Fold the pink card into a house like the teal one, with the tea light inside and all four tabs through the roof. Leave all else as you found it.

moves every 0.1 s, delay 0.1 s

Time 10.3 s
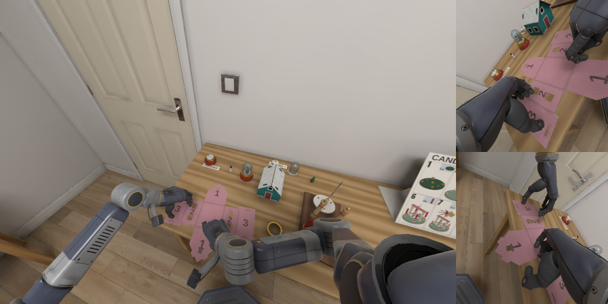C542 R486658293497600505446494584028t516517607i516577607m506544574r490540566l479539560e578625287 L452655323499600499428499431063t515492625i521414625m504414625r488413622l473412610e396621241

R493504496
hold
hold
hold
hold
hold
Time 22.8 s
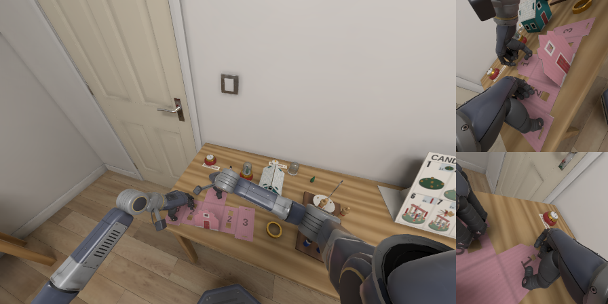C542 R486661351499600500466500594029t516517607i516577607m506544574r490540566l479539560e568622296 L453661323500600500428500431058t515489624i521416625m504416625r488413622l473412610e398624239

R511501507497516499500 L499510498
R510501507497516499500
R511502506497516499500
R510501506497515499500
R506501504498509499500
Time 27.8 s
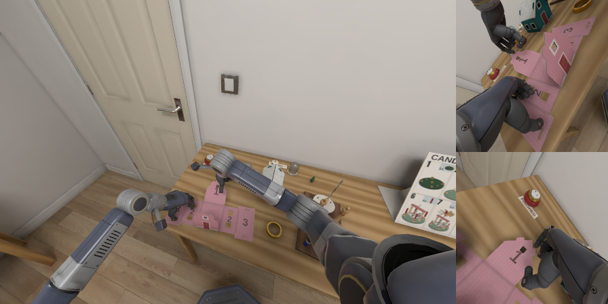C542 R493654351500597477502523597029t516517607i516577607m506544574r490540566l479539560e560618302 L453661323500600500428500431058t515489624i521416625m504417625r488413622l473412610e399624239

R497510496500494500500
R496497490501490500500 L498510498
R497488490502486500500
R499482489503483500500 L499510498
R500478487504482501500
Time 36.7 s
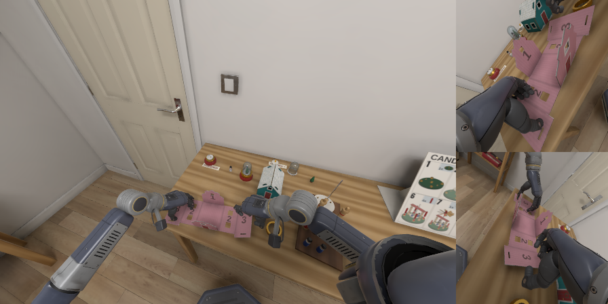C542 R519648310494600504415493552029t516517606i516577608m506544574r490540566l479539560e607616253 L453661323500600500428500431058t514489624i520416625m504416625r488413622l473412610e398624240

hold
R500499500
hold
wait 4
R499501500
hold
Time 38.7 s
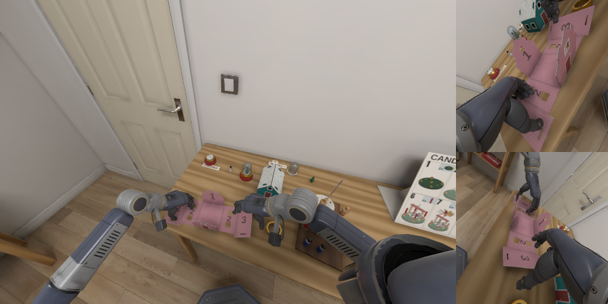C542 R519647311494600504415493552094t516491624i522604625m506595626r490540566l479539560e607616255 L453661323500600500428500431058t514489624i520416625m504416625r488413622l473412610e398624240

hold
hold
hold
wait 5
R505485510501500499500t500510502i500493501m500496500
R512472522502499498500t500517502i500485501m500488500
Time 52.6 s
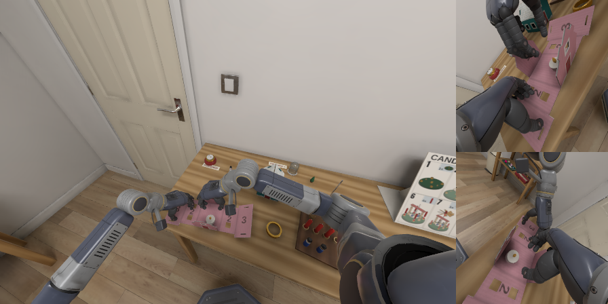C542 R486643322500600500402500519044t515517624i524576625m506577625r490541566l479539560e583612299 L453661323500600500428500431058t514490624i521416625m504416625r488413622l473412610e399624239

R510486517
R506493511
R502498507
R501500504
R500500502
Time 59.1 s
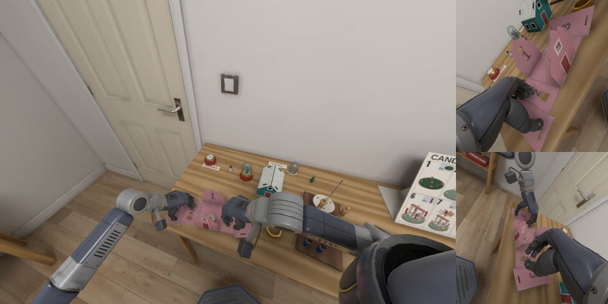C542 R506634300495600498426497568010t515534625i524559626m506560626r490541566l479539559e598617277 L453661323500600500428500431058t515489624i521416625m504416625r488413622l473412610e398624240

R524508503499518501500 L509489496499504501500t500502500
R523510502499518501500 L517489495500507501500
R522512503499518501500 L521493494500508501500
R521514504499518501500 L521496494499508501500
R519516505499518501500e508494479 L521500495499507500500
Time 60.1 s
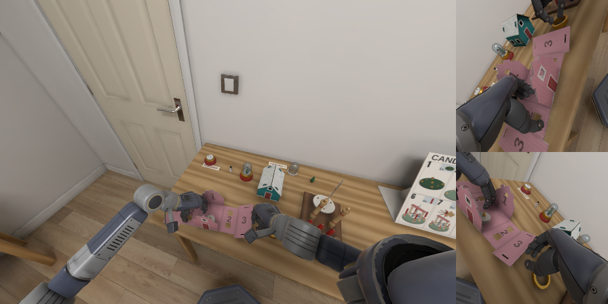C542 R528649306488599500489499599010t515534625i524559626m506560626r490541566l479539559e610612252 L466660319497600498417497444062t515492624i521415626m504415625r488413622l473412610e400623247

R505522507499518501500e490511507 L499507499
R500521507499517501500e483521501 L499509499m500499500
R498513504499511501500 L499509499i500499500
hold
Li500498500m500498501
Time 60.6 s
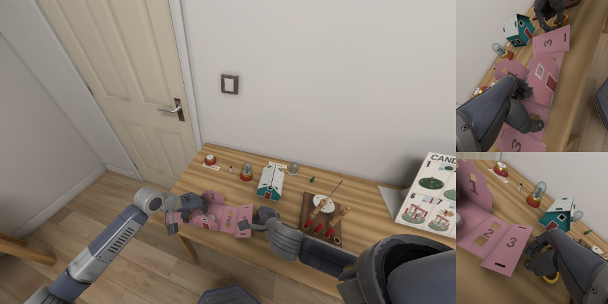C542 R530659310486599502519501598010t515534625i524559626m506560626r490541566l479539559e606617255 L467661320500600500417500444061t515492624i521416625m504416625r488414622l473412610e400624246

Lm500497501
hold
Lt501500500i500497500
Lm500496501
Li500497501
Lt501500500
Lm500496502
R498500501 Li500497500
R490499503502500503500 Lm500496501
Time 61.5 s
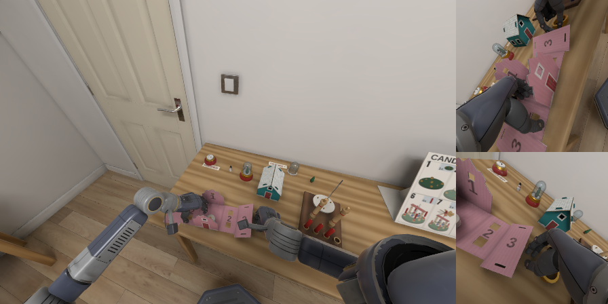C542 R530659310486599502519501598010t515534625i524559626m506560626r490541566l479539559e606618255 L467661320500600500417500444062t515492624i521415626m504415625r488414622l473412610e401625246

R481498504503500508500 Li500496500
R478496504502500511500 Lt499500500
R478494504502500513500 Lm500495501
R478493505503500514500e501499501 Li499496500
R479492505503500514500e503496507
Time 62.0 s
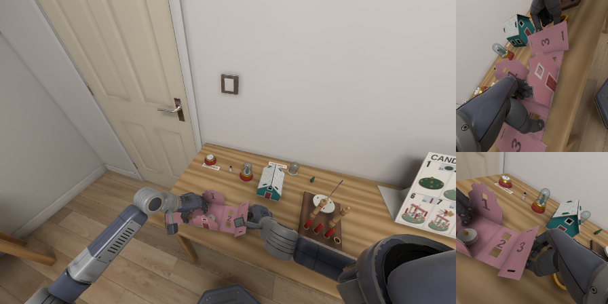C542 R520657312471596506519500598010t515534625i524559626m506560626r490541566l479539559e603621255 L467661320500600500417500444062t515492624i521415625m504415625r488414622l473412610e401625246

R482487504502500512500e500499506 Lm500495502
R484481503502500509500i499501500
R482480503502500506500i499501500 Li500496500
R480482504501500505500 Li500496500
R478487504500500504500i500502500
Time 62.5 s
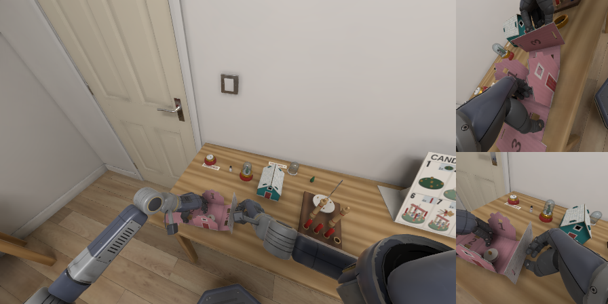C542 R509649314453588510520499598010t515534625i523559625m506560626r490541566l479539559e600623258 L467661320500600500417500444062t515492624i521415625m504415625r488414622l473412610e400625246

R478491504501500504500
R479495504501500504500i501501500 Lm500494502
R481497504501500504500
R485498504501500503500
R488497503i501500500
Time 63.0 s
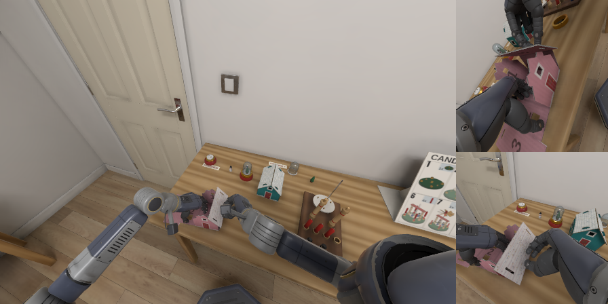C542 R497644316446584511520500598011t515534625i523560625m506560626r490541566l479539559e588631260 L467661320500600500417500444062t515492624i521414625m504415625r488414622l473412610e401625246

R492496502
R494494501
R495492501
R495492501 Lm500493502
R496499501i499500500
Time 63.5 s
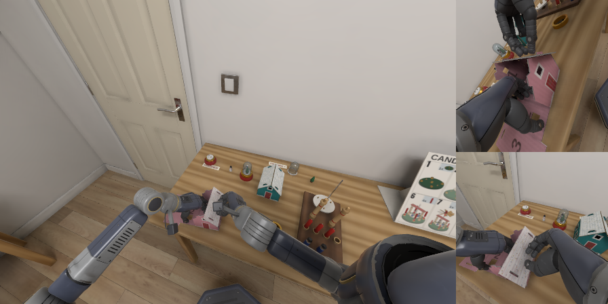C542 R493641317445583511520500598011t515534625i524560625m506560626r490541566l479539559e580636260 L467661320500600500417500444062t515492624i521414625m504415625r488414622l473412610e401625246

R497505501
R499507500
R501508499
Li500498500
Ri500501501
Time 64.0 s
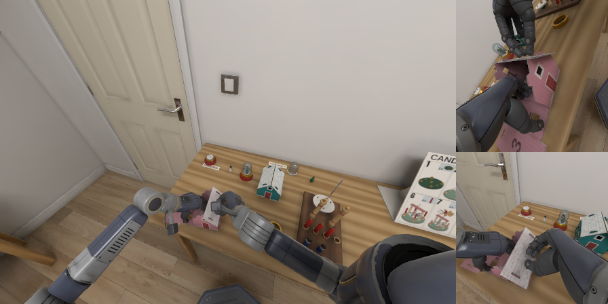C542 R491641318445583512520499598010t516535625i523559625m506560626r490541566l479539559e580636260 L467661320499600501417500444063t515492624i521413625m504415625r488414622l473412610e400625246

Rt499499500 Li500499500
hold
R498505500i501502501
Lt501500500m500492502
Ri501504502 L499507499t501503500i500496501m500489502r500497500l500497499
R500503499 L499500499m500488502
R502502497 L498493500498502502500t500503500i500496500m500488501
R504503496i500504501 L492490503498508501500i500500499m500491500
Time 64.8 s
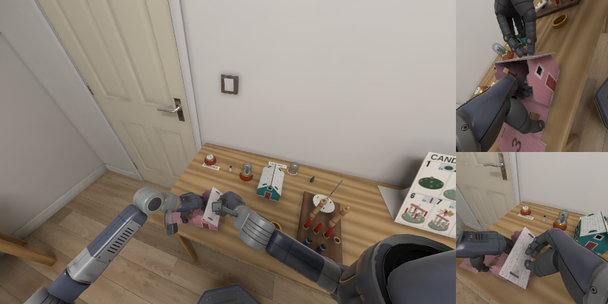C542 R492641317445582512520499598010t515534624i524558626m506560626r490541566l479539559e581635260 L466661320499600500417499444068t515494624i521410626m504411626r488411622l473410609e400624246

R506502494i500501500 L484489505499514500500i500501499m500503499
R504502495i500499499 L479490505500517499500i500501500m500507499e486482511
R501503497i500498499 L479491505501518498500i500501500m500508499e488483511
L479492506501518498500
L479492507500518498500
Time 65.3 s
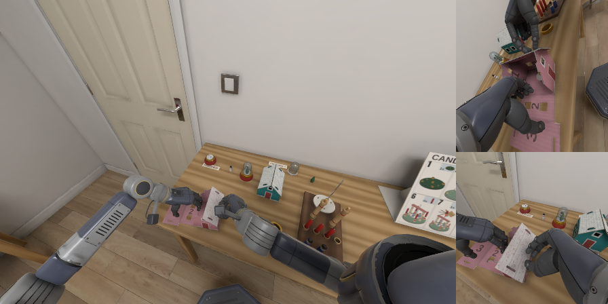C542 R494643315445583511520499598011t515534624i524560626m506560626r490541566l479539559e585633259 L458655322500600499406499467070t515495624i521411625m504409626r488411622l473409609e395617251

R500500500 L480492507500518498500
L482492506500516498500
L489495503500510499500
L496498500
hold
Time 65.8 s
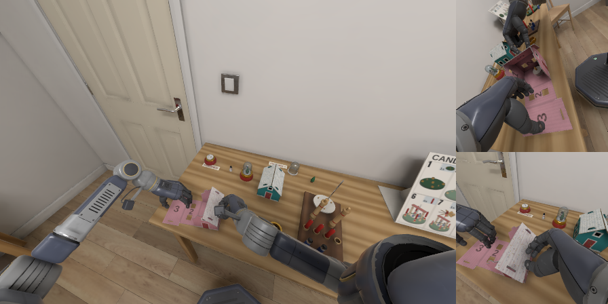C543 R494643315445583511520500598011t515534624i524560626m506560626r490541566l479539559e585633259 L448652326503600499400503496069t515495624i521412625m504411625r488411622l473409609e393610258

hold
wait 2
Li500499500m500501500
Lt500504501i499495501m500513496r500507499l500501501
Lt500510500i497489500m500534481r500525491l502519502
Lt500514499i495486499m501540463r501544469l506545490
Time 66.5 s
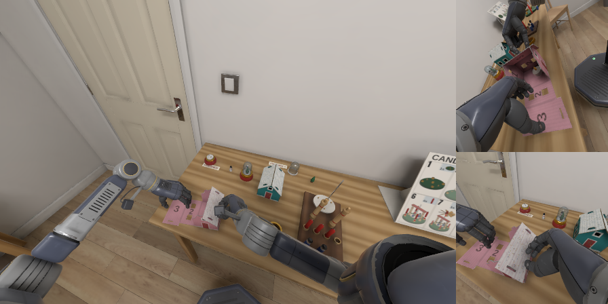C542 R494643315445583511520500598011t515534624i524560626m506560626r490541566l479539559e585633259 L448651326503600499400503496069t515498625i520408626m504420623r488415621l473410609e393610258

Lt500512498i496489498m502529460r502538454l507550464
Li497494498m502512473r502521457l503529451
Lm501503488r500505477
Lm500501494r501501492l499497485
Lm500500495l500499496
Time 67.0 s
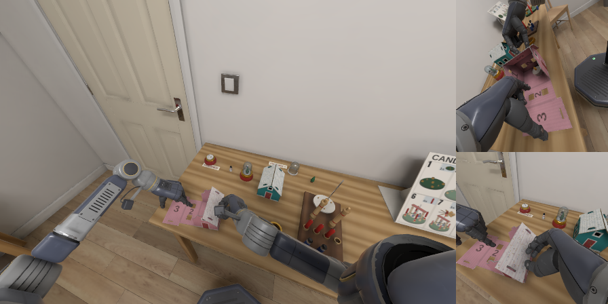C542 R494643315445583511520500598011t515534624i524560626m506560626r490541566l479539559e585633259 L448651326503600499400503496070t515512623i515398625m506457578r489460568l478462562e393610258

Lm500500497r501500498
Ll501500499
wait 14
L500500500t500498501i500501500
R500499500500498500500 L497503501501503499500t500486501i500509500
R499499500 L494507501501505499500t500484500i500510500
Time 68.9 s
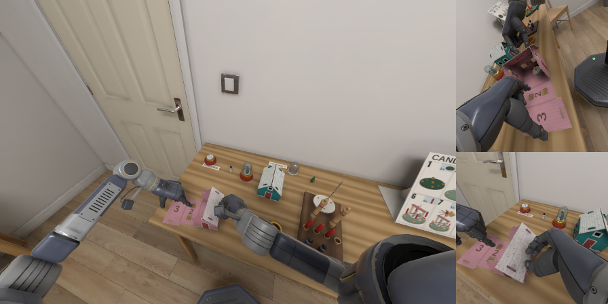C542 R494643315445583511520500598011t515534624i524560626m506560626r490541566l479539559e585633259 L448652326503600499400503496069t515512623i515399625m506457574r490460566l479461560e393610258

R499500500500498500500 L492509501500506499500t500489500i500508499
L492509502500506499500t500493496i500510488
L492508502500506499500t501490490i501512483
L492508502500506499500t501488483i501510484
L492508502501506499500t500493487i500502492
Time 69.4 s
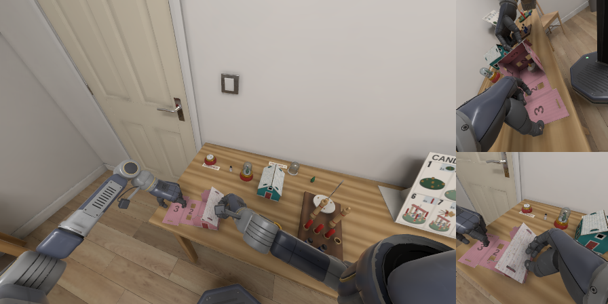C542 R493643315445583510517500599011t515534624i524559626m506560626r490541566l479539559e585633260 L444656327505600499400505507039t516492620i515419615m506457574r490460566l479461560e394610260

Ri499500500 L493508502501506499500i500501498
L494507501500505499500t499500499i500502499
L495505501500504499500t500496500i501506499m500500498r500500498l500500498e500495506
Lt500498500i500501500m500500499r500500499l500500499
Lt501499499i500498501m500500501r499500500
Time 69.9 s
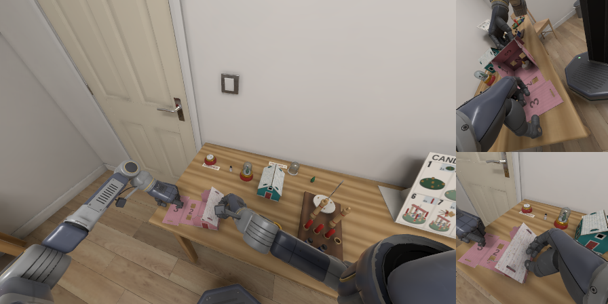C542 R493643315445583510517500599011t515534624i523559625m506560626r490541566l479539559e585633260 L440661328508600499402508517028t516484608i516425607m506457574r490460566l479461559e395609263

Lm500500501r500500501l500500501
Ri501500500 Lt500501499i500499500r500500501
hold
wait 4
R501499498
hold
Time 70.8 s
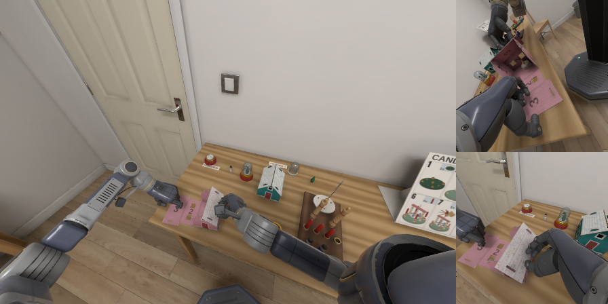C542 R493643315445583510517500599011t515534624i524559625m506560626r490541566l479539559e585633260 L440661328507600499402507517028t516483607i516423607m506457574r490460566l479461560e395609263

hold
hold
L500508499
L500515499500501501500
L500513499
L502508499
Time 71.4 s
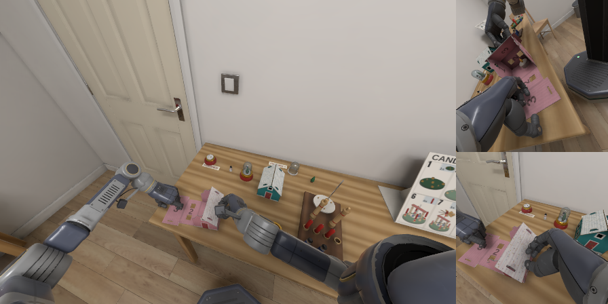C542 R493643315445583510517500599011t515534624i524559625m506560626r490541566l479539559e585633260 L440664328507600499402507518028t516483607i516423607m506457574r490460566l479461560e396610263

L505504499
L508503498
L509503497
L509503497
L507502498
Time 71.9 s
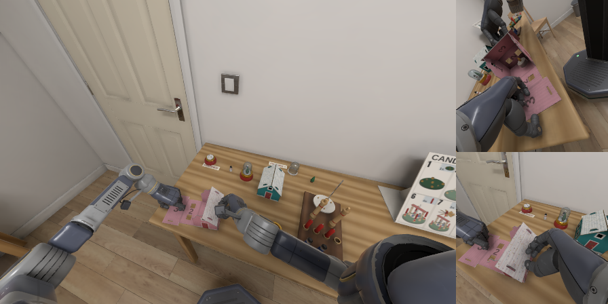C542 R493643315445583510517500599011t515534624i524559625m506560626r490541566l479539559e585633260 L442666328506600500402506518028t516483606i516423607m506457574r490460566l479461560e396611264

Ri500501500 L505502498499500499500
L504500498
L504498498
Ri500502501 L504494498t501498500
Ri500503501 L503491498
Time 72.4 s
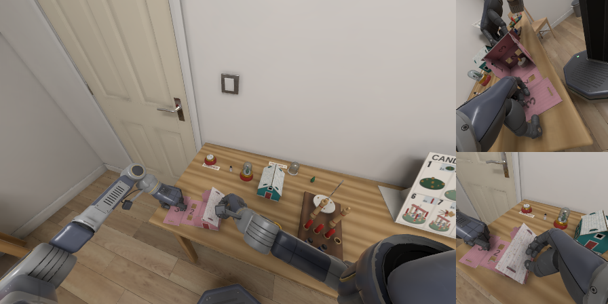C542 R494643315445583510517500599010t515534624i523558625m506560626r490541566l479539559e586633260 L443665328506600499402506518029t516484607i516423607m506457574r490460566l479461560e397611264

L504488498t500497499
Ri501504501 L505487498
L507486498
R499501499499500500500 L509486498t499497498e497494503
Ri501504502 L510486497
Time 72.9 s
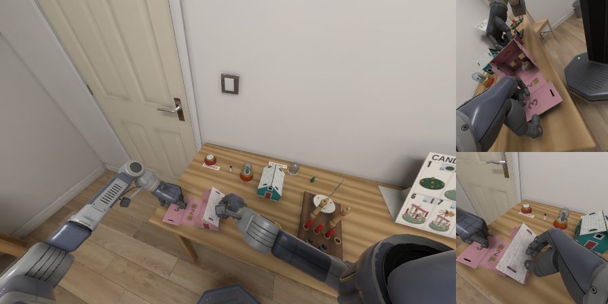C542 R494643315445583510517499599010t515534624i523558625m506560626r490541566l479539559e586633260 L444660328506600499402506518029t517484608i516423607m506457574r490460566l479461560e396610264

L511487497t499497498
Ri501505502 L512489497
R499502499 L513490497t499498499
L514492497t499499499
L513494497
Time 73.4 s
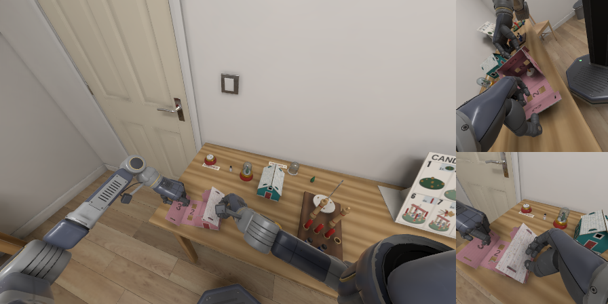C542 R494642315445583510517500598010t515534624i524558625m506560626r490541566l479539559e585633260 L449653327506600499402506518026t516482606i516423607m506457574r490460566l479461560e395608265

Ri501505501 L504497499
L493501501t499501500
Ri501505501 L484505502
L481507503
Ri500501500 L483507502t500501500
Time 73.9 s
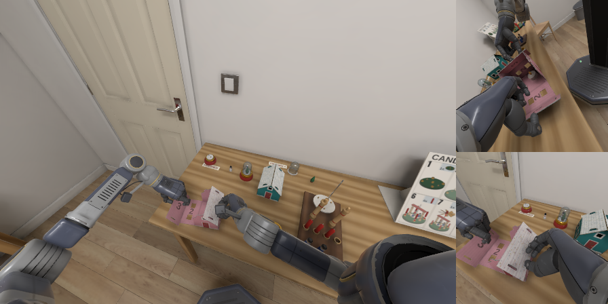C542 R493643315445583509517500599012t515534624i524562626m506560626r490541566l479539559e585633260 L448652327507600499402507518026t515482606i516423607m506457574r490460566l479461560e395608265

L487504501
Ri499498500 L493497500
Ri499497499 L498489500t501501500e496492502
Ri499497499 L500485499
Ri500498499 L501485499
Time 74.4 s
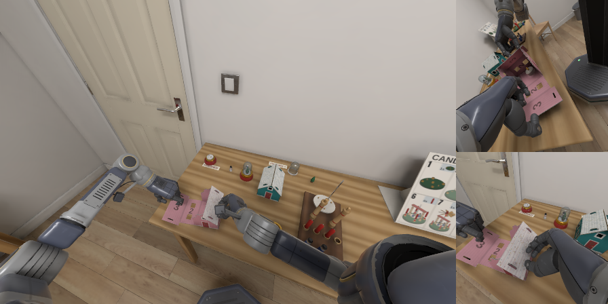C542 R493643315445583509517500599012t515534624i524562626m506560626r490541566l479539559e585633260 L442652328507600499402507518027t516482606i516423607m506457574r490460566l479461560e393607264

L501488499
L500491499
hold
hold
hold
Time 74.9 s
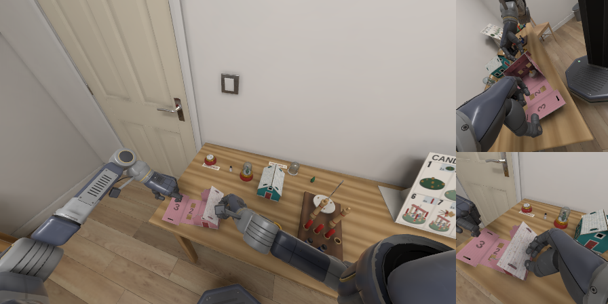C542 R493643315445583509517500599011t515534624i524560625m506560626r490541566l479539559e585633260 L442647328507600499402507518027t516483606i516423607m506457574r490460566l479461560e392605265

hold
hold
L496499500499492500500t501492500i501508500
L491498501498484500500t501488500i501512500
L489499501498481500500i501512500
L490501502499481500500t501494500i501510500e495505484
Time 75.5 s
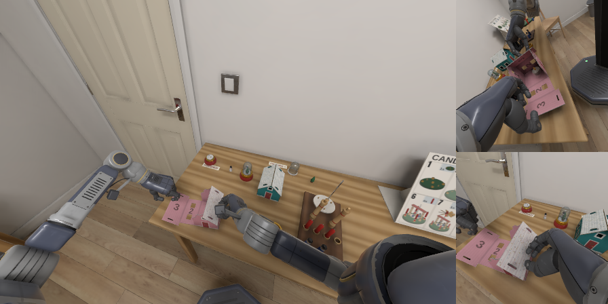C542 R493643315445583509517500599011t515534624i524560625m506560626r490541566l479539559e585633260 L439647328507600498400507502014t517474607i517432608m506457574r490460566l479461560e391606262

L490504502499482500500i501505500e495505484
L491505501498482499500t500496500i500503500e497507484
L491505501498482499500t499502499i500502499
L491506501498481500500t500498498i501508497m500500498r500500498l500500498
L492507501498481500500t500498500i500501500m500499500r499500500l501500500
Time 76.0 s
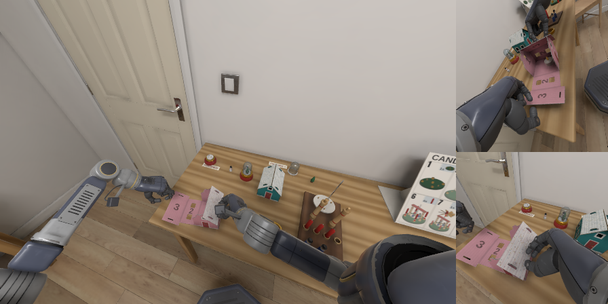C542 R493643315445583509517500599011t515534624i524560625m506560626r490541566l479539559e585633260 L434649330509600497406507467006t517470606i518440607m506457574r490460566l479461560e389610252

L493507501498482500500m500500501r500500501
L493508501499482500500t500498499i500500501m500500501r500500501l500500501
L494509501499482500500t500499500i500499500e502507485
L495509501498482500500i500499500
L496509500498481500500
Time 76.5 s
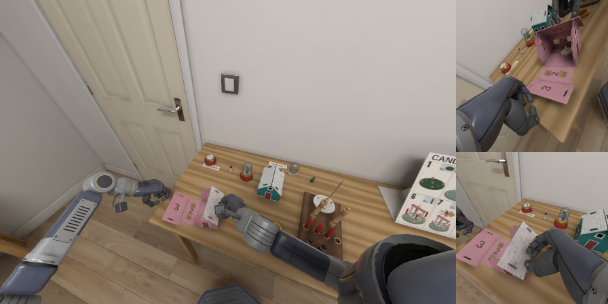C542 R493643315445583509517500599011t515534624i524560625m506560626r490541566l479539559e585633260 L430654331511599497424506436002t517466606i519442607m506457574r490460566l478461560e391615244

L497510500498481500500
L499511500498482500500
L502510500499482500500
L504510499499482500500
L505509499498481500500e508510491
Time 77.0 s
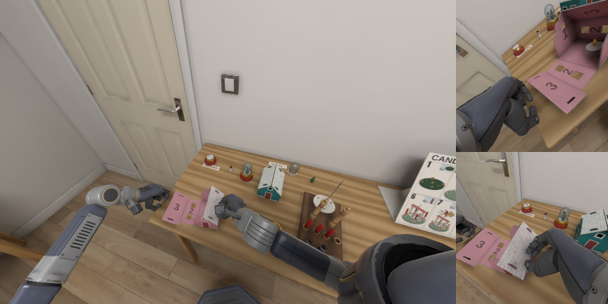C542 R493643315445583509517500599011t515534624i524560625m506560626r490541566l479539559e585633260 L429660331512599497451504413003t517466606i518440607m506457574r490460566l478461560e395621237

L506508498498481500500
L508507498498482500500
L509506498498483500500
L506504498499489500500
L502501499
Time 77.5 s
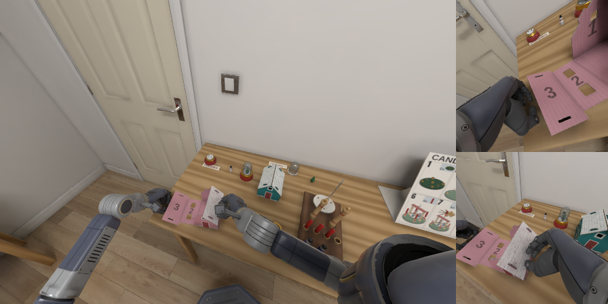C542 R493643315445583509517500599011t515534624i524560625m506560626r490541566l479539559e585633260 L433664331514599498483500401003t517466606i518440607m506457574r490460566l478461560e401627232

hold
hold
hold
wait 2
R500500502501499500500 L511498496499500496500
R499500504 L521496494498500492500
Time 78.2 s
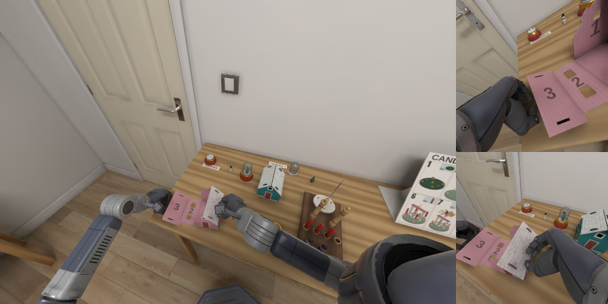C542 R493643315445583509517500599011t515534624i524560625m506560626r490541566l479539559e585633260 L433664331514599498484500401003t517466606i518440607m506457574r490460566l478461560e402628232

L525492495498500489500
L527488495498500487500
L527489495498500486500e505503501
Ri500502501 L526490495498501486500
L521485496498501488500
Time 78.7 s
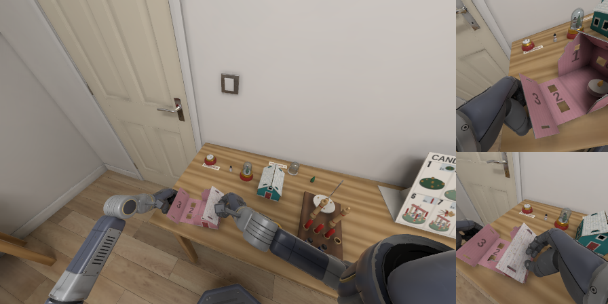C542 R493643317445583509516500599010t515534624i524558625m506560626r490541566l479539559e585633260 L447660328534594494484500401003t517466606i518440607m506457574r490460566l478461560e405630232

L517479496498500492500
Ri501502501 L518479496499500494500i500500501
L521482496500500495500
Ri501503501 L523485496499500496500
L523489495499500496500i499499501
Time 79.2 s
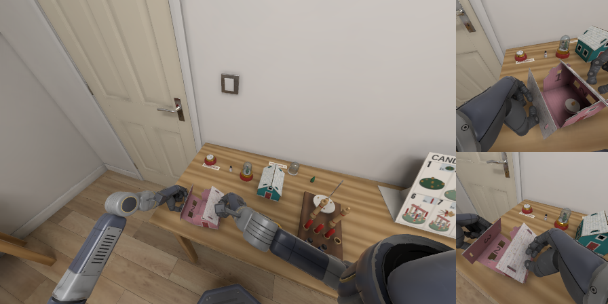C542 R493643317445583509516500599010t515534624i524558625m506560626r490541566l479539559e585633260 L458650327549587492484500401002t517466606i518441608m506457574r490460566l478461560e407631234

L522494496500500495500e504502502
L520497496500500496500e504502501
L516497496500500498500e505502502
L513497497500500499500
L509496498
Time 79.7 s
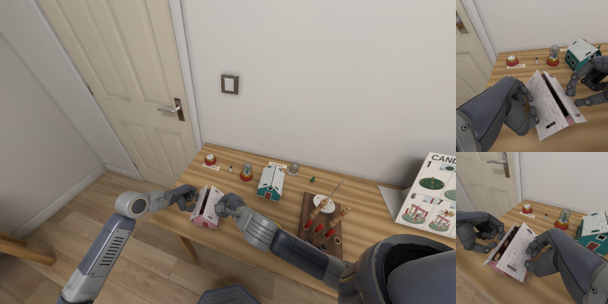C542 R493643317445583509516500599011t515534624i524560626m506560626r490541566l479539559e585633260 L469646325555583491484500401003t517466606i518440609m506457574r490460566l478461560e409632236

L506494499
L506492498i499500499
L506492498i500500499
L505498499
L504505499
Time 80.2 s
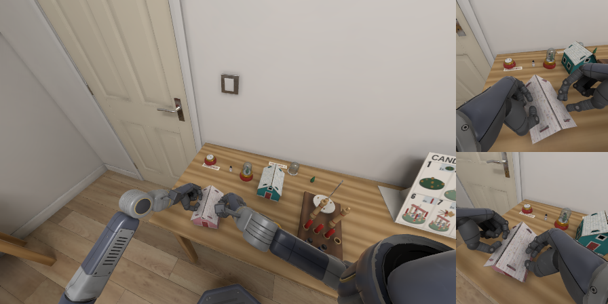C542 R493643317445583509516500599011t515534624i524560626m506560626r490541566l479539559e585633260 L473643324555583491484500401003t517466606i518440608m506457574r490460566l478461560e410632238

Ri499501500 L501508498
Ri499500500 L500509498
L501508499t500499500i500500501
Lt500497499i500502500m500500498r500500498l501499498
Lt500495498i500504499m500500497r500500497
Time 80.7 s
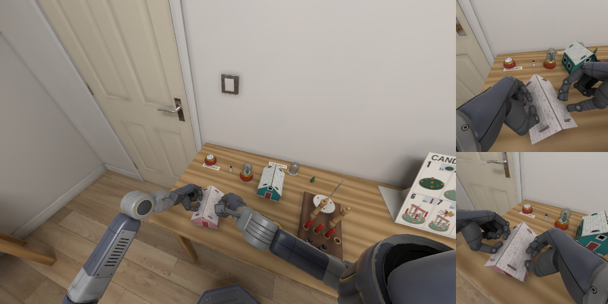C542 R493643317445583510516500599012t515534624i523561626m506560626r490541566l479539559e585633260 L474645325556583492484501401001t518465605i519441606m506457574r490460566l478461560e411633237

Ri500499500 L503505498m500500497r500500497l501500497
Ri501499500 Lt500498500i500502501m500500497r500500497l501500497
Ri501500500 Lt500500501i499499502m500500497r500500497
R501498499t500496500i501505500m500504500 L501502497t500502502i499498503l500500498
R505493498t500488500i501515499m500512500 L497496498t500506503i499494503m500501500r500499500l501500500
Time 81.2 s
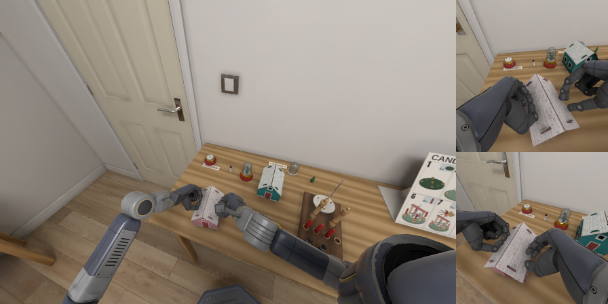C542 R493643317445583509516500599011t515534624i524559626m506560626r490541566l479539559e585633260 L474645325555583492485501401000t518461604i519445604m506457569r490460562l479460555e411633236

R510487498500499500500t500485500i500516499m500515500 L491488500t499513503i498486503m500500502r500500502l500500502
R513481502500498498500i500512500 L484480499500500502500t499518501i498483501m500500505r500500504
R514477507500496496500i499504501 L479476496500500504500t499513501i498486501m500499505r500500504
R514474511500494493500 L476471493501500507500t499509501r500500502l500500502
R515472514500492491500 L473467492502500509500t499503500r500500501e474479509
